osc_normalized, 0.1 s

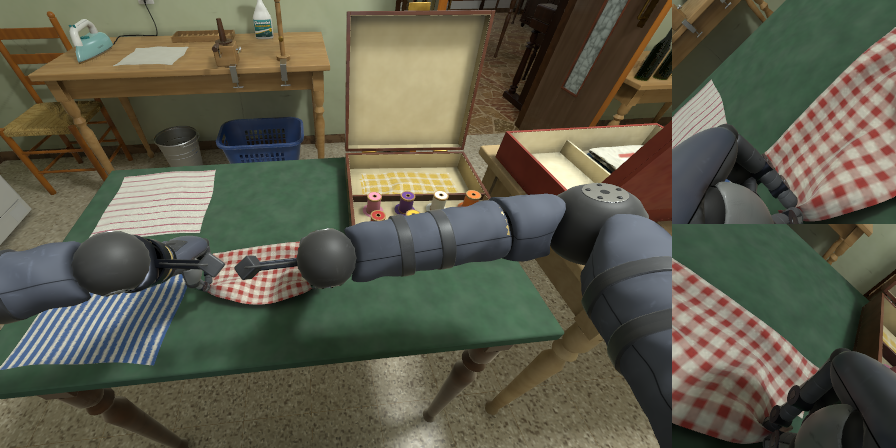R 471 56 830, 2 0 -100, 98 17 2, 0, tips 15 38 126, 23 49 125, 6 44 70, -10 40 62, -21 40 56. L 447 252 845, 1 0 -100, -100 -2 -1, 0, tips 15 -39 123, 17 -53 124, 7 -45 63, -10 -43 56, -22 -42 51. Base. Head 2 45. Camera 131 3 1320, 71 2 -71, 3 -100 0

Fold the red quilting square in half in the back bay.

[-0.002, 0.000, 0.025, 0.000, 0.000, 0.000, 1.00, 0.000, 0.000, 0.000, 0.000, 0.000, 0.000, 0.000, 0.000, -0.006, 0.000, 0.000, -0.006, -0.003, -0.003, -0.008, 0.000, 0.000, 0.000, 0.000, 0.000, 0.000, 1.00, 0.000, 0.000, 0.000, 0.000, 0.000, 0.000, 0.000, 0.000, 0.000, 0.000, 0.000, 0.000, 0.000, 0.000, 0.000, 0.000, 0.000, 0.000, 0.000, 0.000]
